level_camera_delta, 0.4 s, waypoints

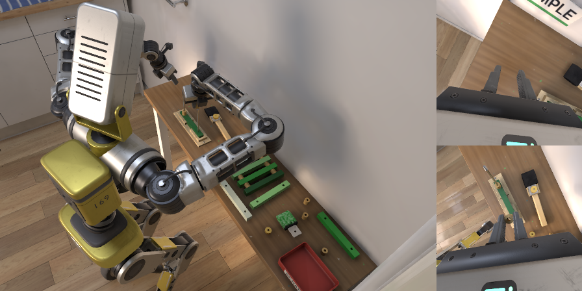R -58 792 887, -12 91 40, 96 0 29, 17. L -184 891 1156, 29 91 31, 73 0 -68, 34. Base. Camera 973, 2 76 65, 100 -2 0

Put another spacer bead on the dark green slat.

R500581501500500500483 L500500500 B500500500
